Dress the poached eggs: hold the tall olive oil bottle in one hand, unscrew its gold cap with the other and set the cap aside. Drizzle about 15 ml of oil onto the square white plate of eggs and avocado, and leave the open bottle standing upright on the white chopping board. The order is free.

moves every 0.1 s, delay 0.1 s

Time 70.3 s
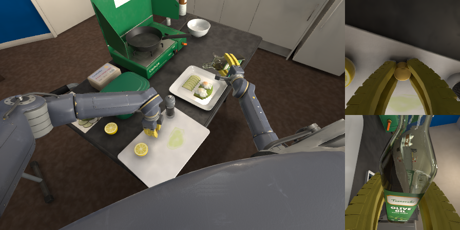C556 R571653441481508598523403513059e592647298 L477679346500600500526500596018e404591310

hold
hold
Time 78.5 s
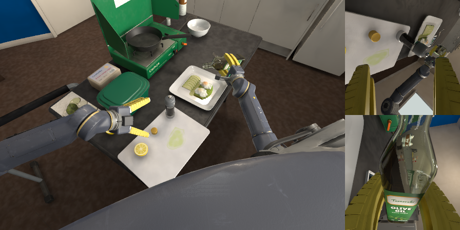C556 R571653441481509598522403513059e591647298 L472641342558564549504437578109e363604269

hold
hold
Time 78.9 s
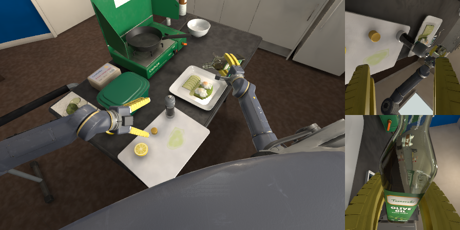C556 R571653441481509598522403513059e591647298 L472641342558564549504437578109e363604269

hold
R497495494498499501500
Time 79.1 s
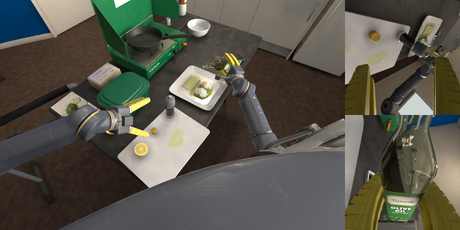C556 R571653441481509598522403513059e591647298 L472641342558564549504437578109e363604269

R492491488495497503500
R487487480492494505500
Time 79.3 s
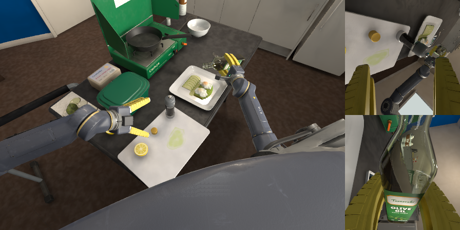C556 R570652440480511597524404516059e590648295 L472641342558564549504437578109e363604269

R484484474490492507500
R482482470488491507500
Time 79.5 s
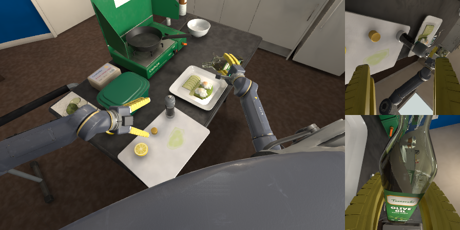C556 R567649435474517595528407524059e592648292 L472641342558564549504437578109e363604269

R480480469488491508500
R479480469488490509500
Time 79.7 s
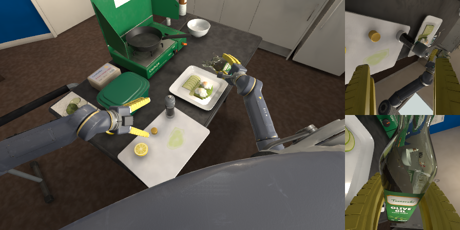C556 R563645428467524591531412535059e595648290 L472641342558564549504437578109e363604269

R480481469487490508500
R479481468487490508500
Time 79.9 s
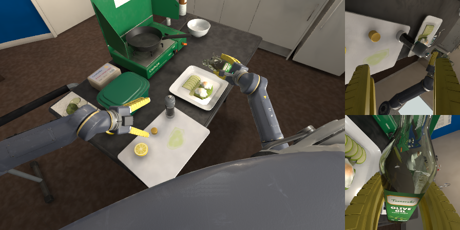C556 R559641422459530586535418545059e601645289 L472641342558564549504437578109e363604269

R479482467487490509500
R478484466487490509500
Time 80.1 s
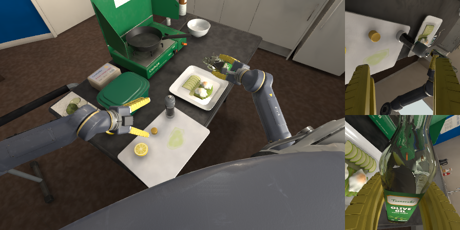C556 R554638414451536579536425556059e606643288 L472641342559564549504437578109e363604269

R477486464487490509500e516491497
R476488462487490509500e512494495
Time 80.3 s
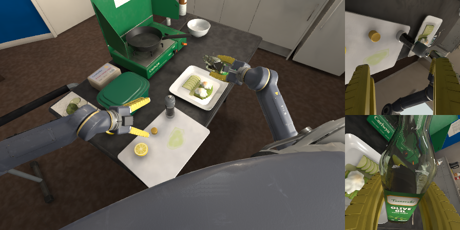C556 R549634407443540572537434566059e609641287 L472641342558564549504437578109e363604269

R475491460487490509500e511495494
R474494458487490509500e509496492
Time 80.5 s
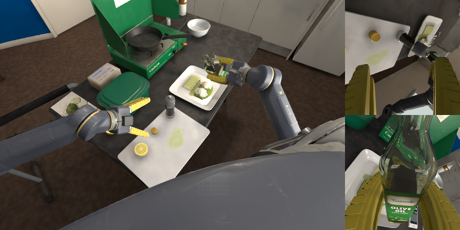C556 R544632399435543563536444575059e611640286 L472641342558564549504437578109e363604269

R472496456487490509500e505499490
R471500454487490509500e502502488
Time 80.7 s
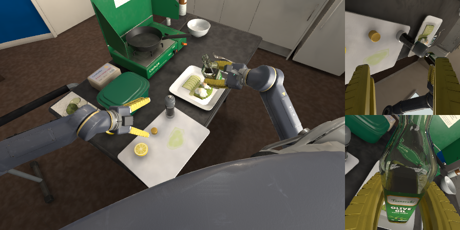C556 R539631389428544554534454582059e612640284 L472641342558564549504437578109e363604269

R471502453487490509500e499504486
R471504452487490508500e497505484
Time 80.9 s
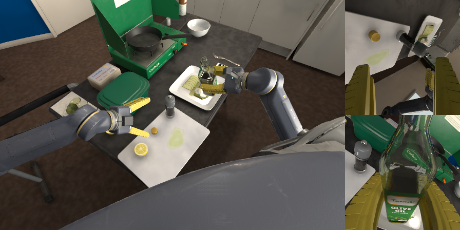C556 R532631379422544545531465588059e612641280 L472641342558564549504437578109e363604269

R471505452487490508500
R470505452487491509500
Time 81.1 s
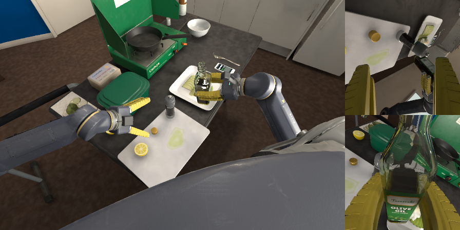C556 R526632369417543535526475593059e611642277 L472641342558564549504437578109e363604269

R472507454487491509500
R477517462489492508500
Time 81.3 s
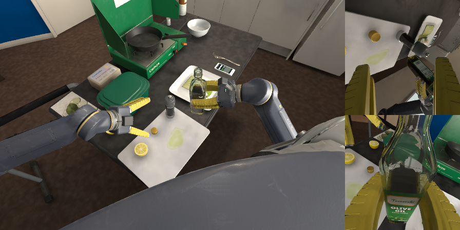C556 R520634359412540525521486597059e609644273 L472641342558564549504437578109e363604269

R483527472491493506500e488509480
R491529484493495504500
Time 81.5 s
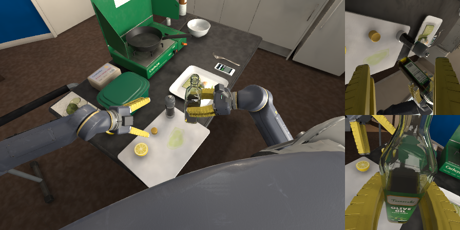C556 R515638352408536517516494598059e606646268 L472641342558564549504437578109e363604269

R497525494
R500519499499499500500 Le499497501
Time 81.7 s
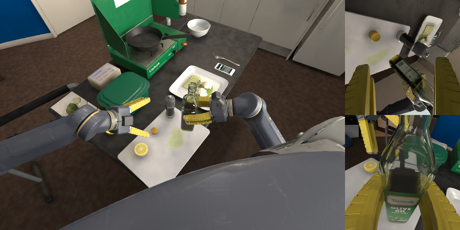C556 R514645349407534513513499599059e605646266 L472641342558564549504437578109e363604269

R500514500
R501507500499500500500
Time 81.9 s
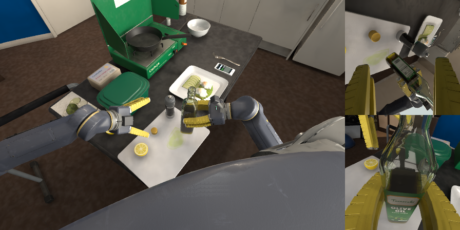C556 R513649349407534512513499599059e605647265 L472641342558564549504437578109e363603270

hold
hold
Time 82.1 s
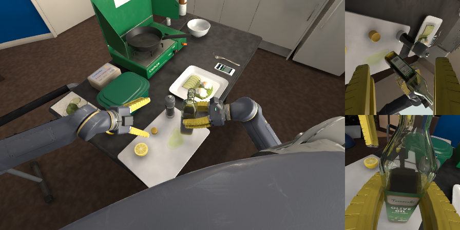C556 R514649349407534512513499599059e605647265 L472641342558564549504437578109e363603270

R500499500500500500500
hold
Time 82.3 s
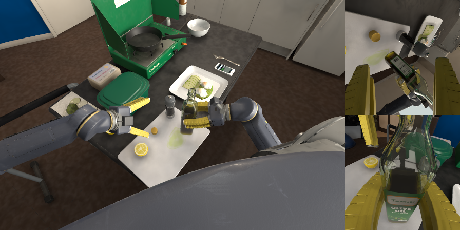C556 R514649349407534512513499599059e605647265 L472641342558564549504437578109e363603270

hold
hold
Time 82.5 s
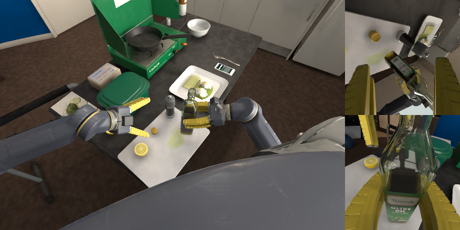C556 R514649349407534512513499599059e605647265 L472641342558564549504437578109e363603270

hold
hold
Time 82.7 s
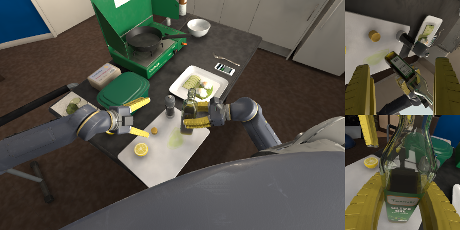C556 R514649349407534512513499599059e605647265 L472641342558564549504437578109e363603270

hold
hold
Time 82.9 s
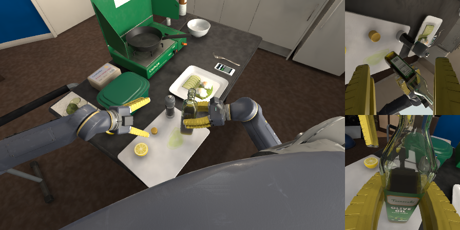C556 R514649349407534512513499599059e605647265 L472641342558564549504437578109e363603270

R500499500500500499529
R500500500500500500500
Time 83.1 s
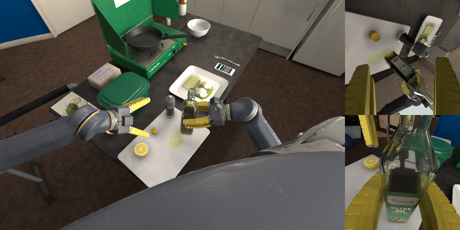C556 R514649349407534512513499599059e605646265 L472641342558564549504437578109e363603270

hold
hold
